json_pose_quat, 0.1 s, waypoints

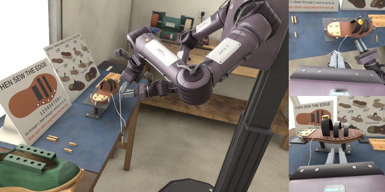R 539 -23 83, 93 20 -29, 21 -98 0, 12. L 495 136 197, 33 -22 -92, -20 -97 16, 1. Base. Camera 269 1064 646, 13 -89 -44, -97 -21 14
{"right": {"position": [0.539, -0.023, 0.083], "rotation": [0.063, -0.799, -0.087, -0.591], "gripper": 0.012}, "left": {"position": [0.495, 0.136, 0.197], "rotation": [0.099, 0.975, -0.086, 0.178], "gripper": 0.001}, "base": [0.000, 0.000, 0.000]}

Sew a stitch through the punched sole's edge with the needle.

{"right": {"position": [0.539, -0.024, 0.084], "rotation": [0.066, -0.799, -0.085, -0.592]}, "left": {"position": [0.534, 0.078, 0.202], "rotation": [0.066, 0.979, -0.092, 0.167], "gripper": 0.000}}
